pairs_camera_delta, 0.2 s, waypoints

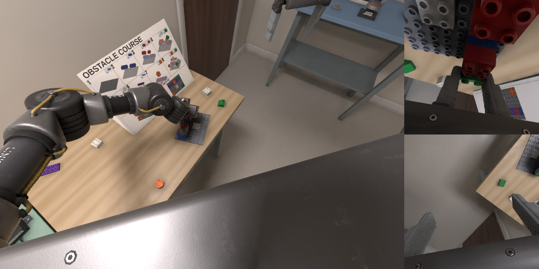R 240 -283 485, 0 47 88, -96 24 -13, 110. L -58 -115 789, 15 -16 98, -97 -21 11, 31. Camera 686, 0 -48 -88

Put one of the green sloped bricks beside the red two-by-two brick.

R: position x=+0 y=-2 z=+3 rotation rx=-0.1 ry=+0.0 rz=+0.0 | L: position x=+1 y=-5 z=+13 rotation rx=+7.6 ry=+1.5 rz=-0.8 grip=-30
